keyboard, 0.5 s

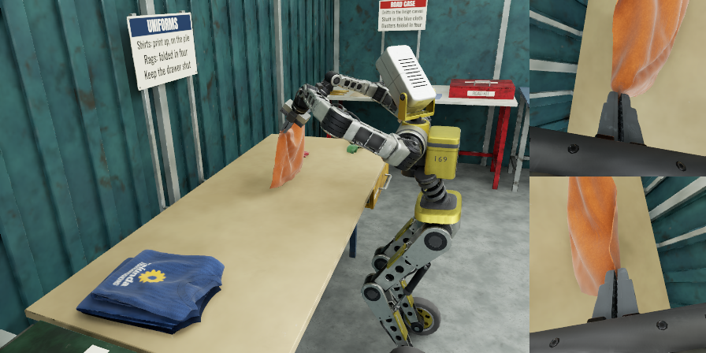R 158 478 1951, -67 72 -17, -73 -60 33, 3. L 59 483 1723, -45 79 42, 73 60 -32, 3. Base. Camera 1620, -2 37 93, 100 5 0

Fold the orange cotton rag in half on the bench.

R> a1 r3 i1 z3 L> a1 r3
